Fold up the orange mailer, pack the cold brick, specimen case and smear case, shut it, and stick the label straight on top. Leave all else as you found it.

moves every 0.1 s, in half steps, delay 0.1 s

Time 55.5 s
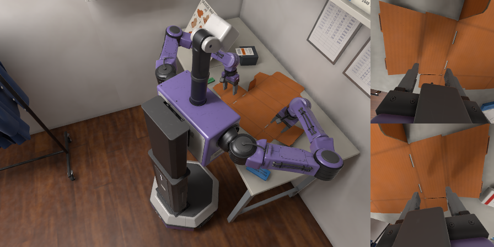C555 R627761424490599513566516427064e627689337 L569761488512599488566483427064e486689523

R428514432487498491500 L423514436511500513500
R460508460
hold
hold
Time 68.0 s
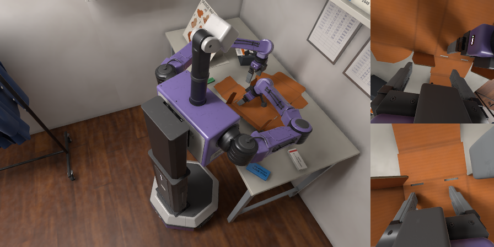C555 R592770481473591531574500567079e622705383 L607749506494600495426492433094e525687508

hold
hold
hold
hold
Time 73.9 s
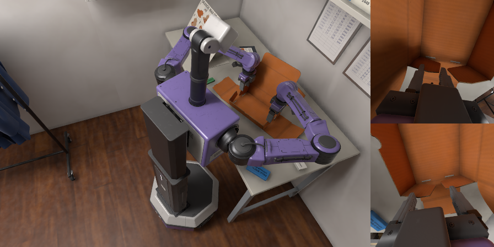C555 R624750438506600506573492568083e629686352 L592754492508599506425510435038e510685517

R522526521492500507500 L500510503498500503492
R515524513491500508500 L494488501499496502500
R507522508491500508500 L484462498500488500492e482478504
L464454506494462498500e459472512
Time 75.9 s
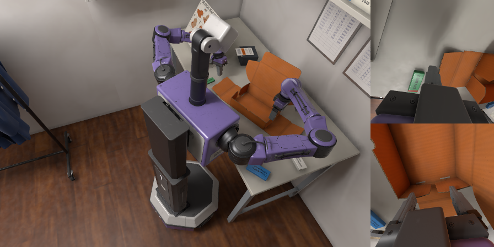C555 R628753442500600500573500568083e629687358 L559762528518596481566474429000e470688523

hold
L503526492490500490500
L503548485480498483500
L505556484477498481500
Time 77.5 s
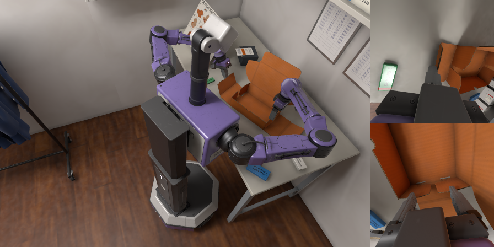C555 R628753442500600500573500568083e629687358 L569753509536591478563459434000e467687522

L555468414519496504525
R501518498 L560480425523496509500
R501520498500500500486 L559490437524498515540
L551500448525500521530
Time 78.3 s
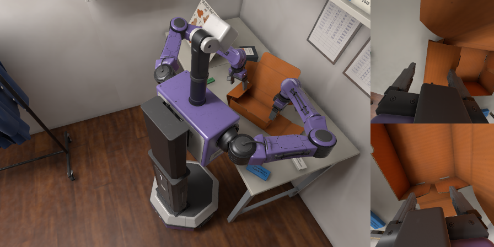C555 R628753442501600500573499568078e629687358 L583749490522597501568485429092e493676520

L539514464524500515500
L531524471520500507500
L523538485517500497500
L513552499515500489500e521516495
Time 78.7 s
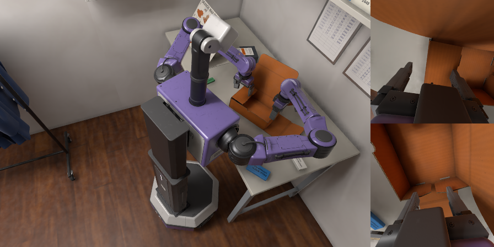C555 R628754442501600500573499568068e629688358 L588752484515598514569499428094e509672514

R501514498499500502500 L504558508515500483490
L498558513516502482500
L495552516516502482484
L494542518517500483500
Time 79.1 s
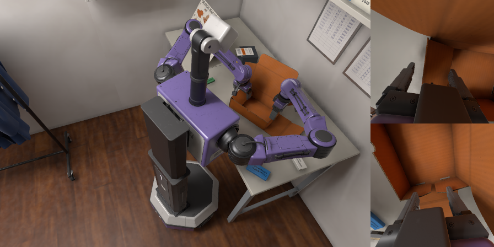C555 R628753442501600500573499568068e629688358 L589761485524595522569499428070e511674513

L494534518517500483486
L495526516515500486500
L496518512511500488487
L496516509
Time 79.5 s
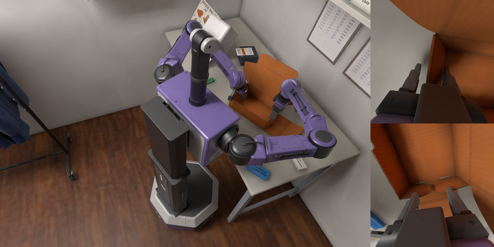C555 R628753441501600500573499568069e629688358 L588766487532590530569500427042e511676514

L496514509504500498483
L497514508
L500514503502500501490
L502512501500500503490
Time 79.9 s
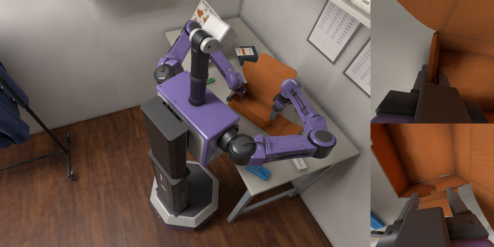C555 R628753441501600500573499568069e629688358 L587767489535588532569499428021e510676514

L503510500499500502490
L504510498
hold
L505508496500502503500
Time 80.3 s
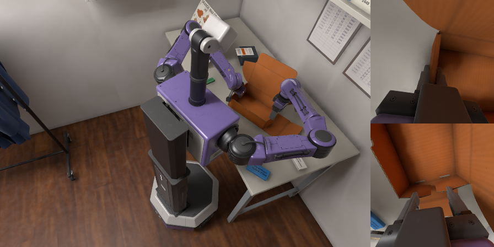C555 R628753442501600500573499568069e629688358 L587767489535588532570499428016e510676515

L505510496
L505514496e503510502
L505520496e506516502
L505526496
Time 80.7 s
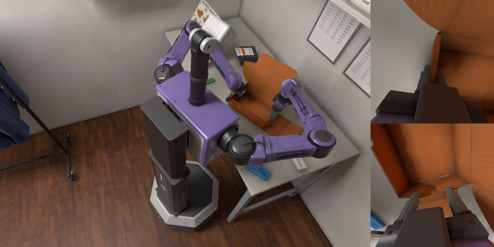C555 R628753442501600500573499568069e629688358 L587767489535588533570500428015e510676515

L505534496499502504500
L502536501508502513500
L495534506518502523500
L492530511526502529500
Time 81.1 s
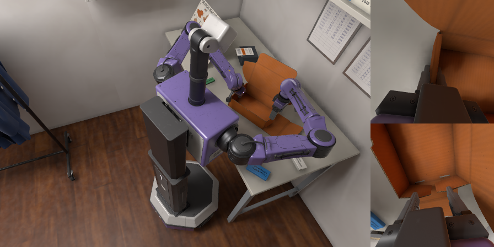C555 R628753442501600500573499568068e629688359 L586768490532588535570504428014e512677514

L489526515532502531510
L492526514528500526500e554500467
hold
L495524511511498508500
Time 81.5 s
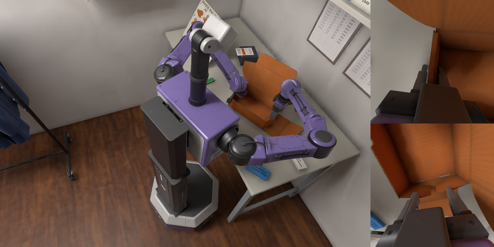C555 R628753441500600501573499568069e629688358 L585768490522587544567519428026e518674510

R502514501 L495524511508498506490
hold
hold
hold
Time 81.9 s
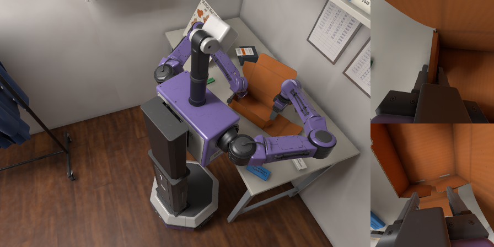C555 R628754441501600500573499568069e629688358 L585768490521587545567521429023e519675510

L496524509508500503510
hold
L499520509508500503500
L500518507
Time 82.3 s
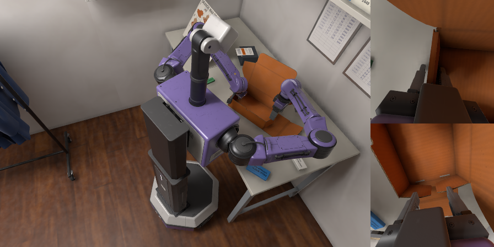C555 R628754441501600500573499568068e629688358 L585769491519587545567522429033e519675509

hold
hold
hold
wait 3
R492512511 L501514506504500498509
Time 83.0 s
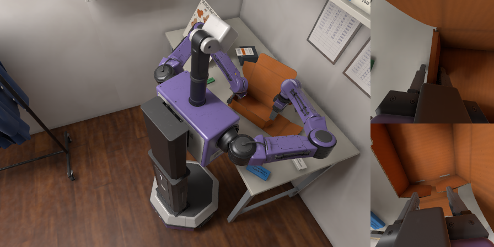C555 R628754441501600500573499568068e629688358 L584769491519587546567523429033e519675509

R483510520 L501512506
R482502521
R488492516
R495466506 L501512506
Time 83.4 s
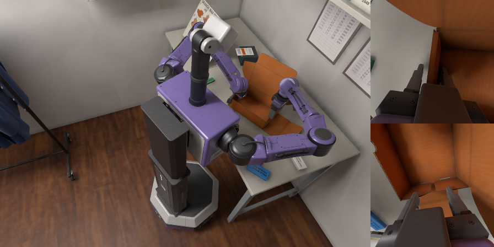C555 R626753443501600500573500568069e629687360 L584769491519587546567523429042e519675509

R503442500502506501481e498474493
R515444479502530504500e498472472
R531464458503558510468e500484446
R544484440503582512500e499488430
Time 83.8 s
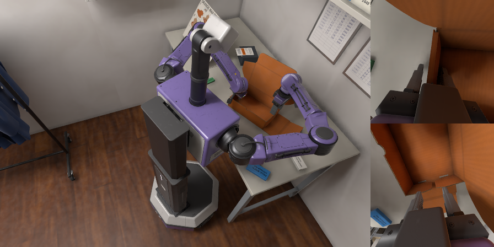C555 R627746442500600501578500563035e629684359 L585769491519587546567523429042e519675509

R550494432504592515483e498498419
R551498431502596514500
R554502430504596515486
R561512431503596517500
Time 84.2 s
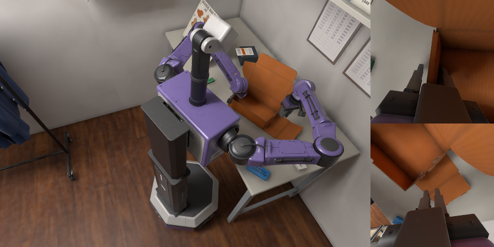C555 R634744431493600505598506517000e628683347 L585768491519587546567523429042e519675509

R569526429501594518500
R582548429500590520500e489526440
R594570430501586523500e491536451
R602586431501584523500e495542466
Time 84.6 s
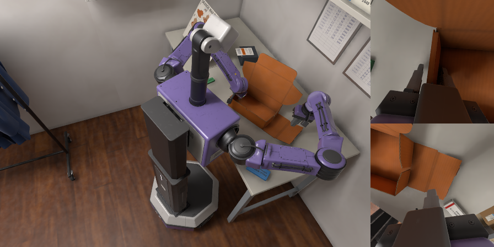C555 R645748420488599511593516466000e626684336 L585768491519587546567523429042e519675509

R602588436501576523500
R576566454499554514500
R542538476500530507500
R515514493
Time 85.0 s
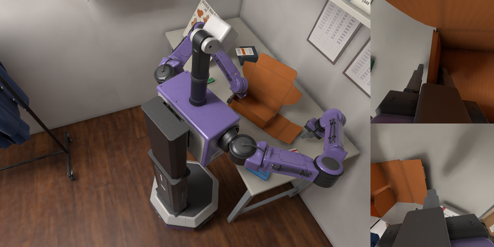C555 R660761410482597518571526434000e626690332 L585769491519587546567523429042e519675509

hold
R500500503500500500500
hold
hold
hold
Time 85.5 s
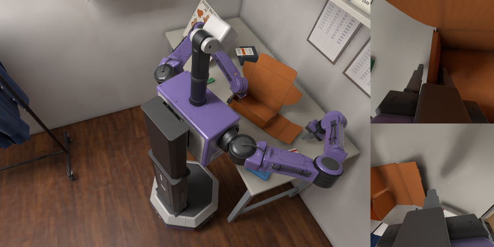C555 R661762409482597518569526432000e626690331 L585769491519587546567523429042e519675509

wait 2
R502504504
R504504505
hold
R502502504
hold
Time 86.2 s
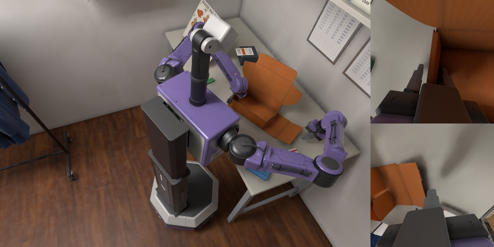C555 R661762410482597519569526432000e626690332 L585769491519587546567523429042e519675509

hold
R496526509510500510500
R492548514519500519500
R489558515521500523500
R491546516519500519500
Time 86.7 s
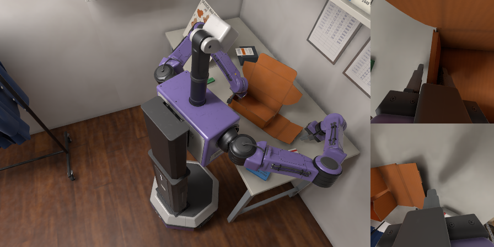C555 R660766411476594524567533434000e626692332 L585769491519587546567523429042e519675509

R487526518512500511500
R483508520
R479484522504502501500
R478464523505502496500
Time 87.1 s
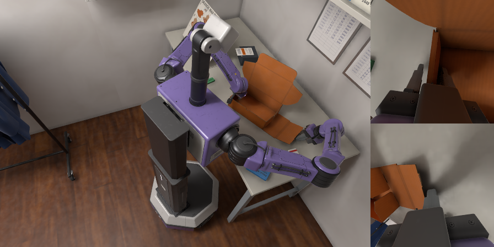C555 R658770414470591530565542436000e626695333 L585769491519587546567523429042e519675509

R477444525506504495500
R471434533508504493500
R459430542508504493500e493482480
R452432552506504492500e495486489 L500512507
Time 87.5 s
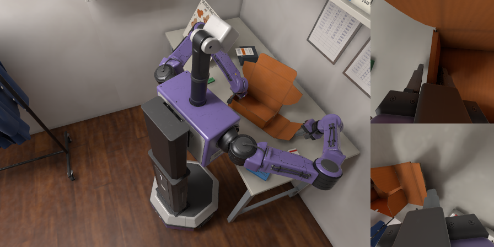C555 R654762417474590534565542437000e626692330 L585769491519587546567523429042e519675509

R443440557506504492500
R438450564504506491500
R432460569501506486500
R430468572494504481525
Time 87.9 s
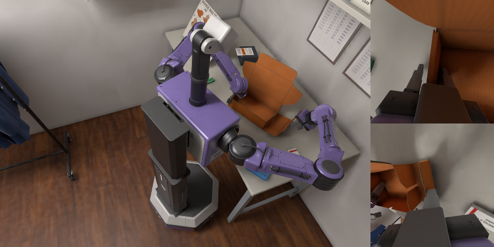C555 R645752426480591537565541436000e625689329 L585769491519587546567523429042e519675509

R435480569489502477500
R443492560485502477536e514472562
R452502552481500476500
R458508544476500475526
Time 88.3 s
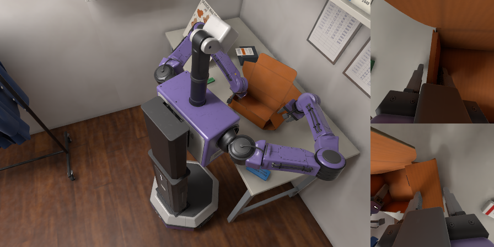C555 R635748436492594532568529433055e626684336 L585768491519587546567523429042e519675509

R460512540476500475500
R462514539476500475514
R462514539479500477500
R464514538484500478500
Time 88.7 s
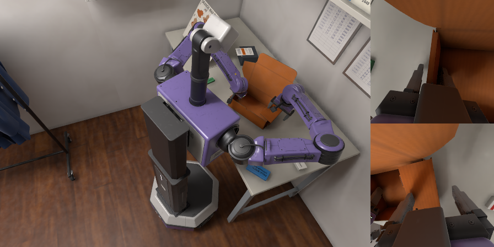C555 R628750442505598520571510430094e628679348 L585768491519587546567523429042e519675509

R474524533494500481500e496492559
R485540524503500482500e501510533
R499554512511500485500
R509558504515500483490
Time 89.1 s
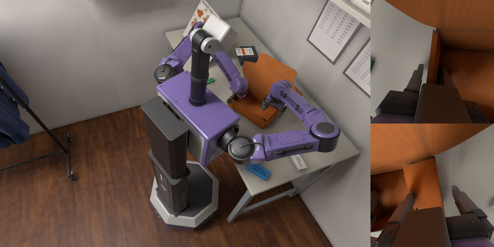C555 R624755447517597517571500430094e627677359 L585768491519587546567523429042e520675509

R516556499517500483500
R518550496517500483479
R519542494517498483500
R522536491516500482486
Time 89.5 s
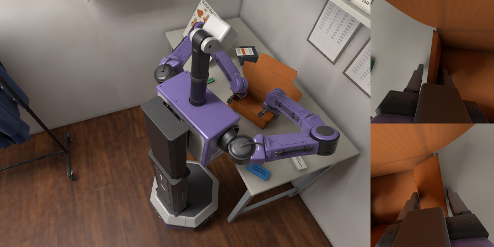C555 R625762447525593525571500430068e628680357 L585768491519587546567523429042e520675509

R516526492513500485500
R511518495511500488486
R508514496508500493500
R511512495504500495483
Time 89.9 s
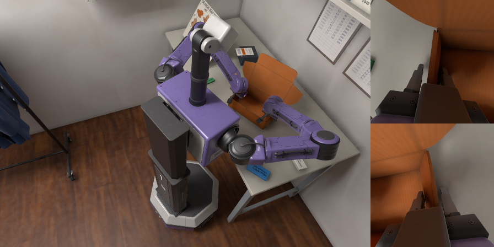C555 R627766446532589533571500430041e629683354 L585768491519587546567523429042e520675509

R510514497e502514494
hold
R508508499498500499490
R508508499498500499490
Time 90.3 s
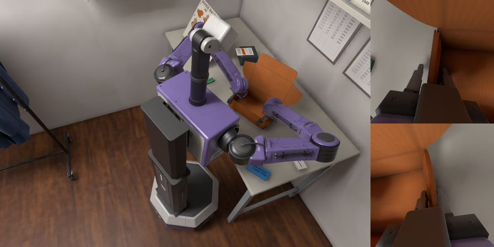C555 R628767445533588534571500430020e629684353 L585768491518587547567524430042e520675509

R504506501498500499491
R503506502
hold
hold
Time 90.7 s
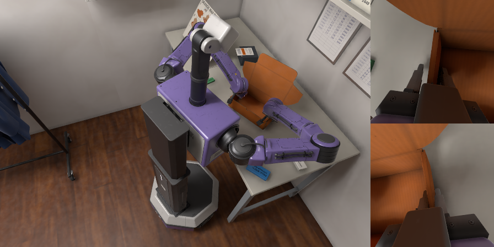C555 R628767445533588534571501430015e629685352 L585768491519587546567524429042e520675509

hold
R502512504500500500506
R502516504
R502524504
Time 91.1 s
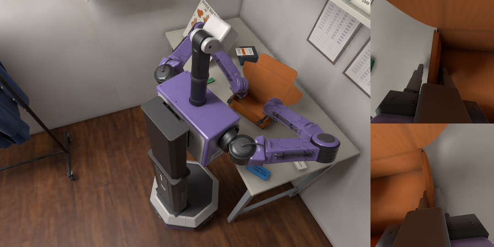C555 R628767445533588534571500430015e629685352 L585768491519587546567523429042e520675509

R502532504497500498500
R507532498490500490500
R512532494480500480500
R517530487473500473500
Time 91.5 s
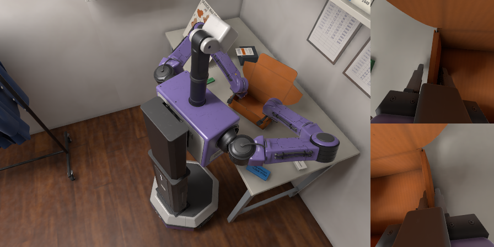C555 R629768445535588533571498430015e629685353 L585768491519586547567524430042e520675509

R519526487468500469510
R518524489473502473500
R516524492480502480513
hold
